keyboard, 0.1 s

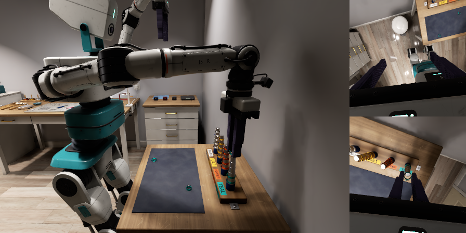R 170 264 470, 0 100 0, 15 0 -99, 21. L -55 -94 963, 0 100 0, -12 0 -99, 128. Base. Camera 420, -1 31 95, 100 2 0

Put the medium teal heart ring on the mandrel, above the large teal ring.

R> x21
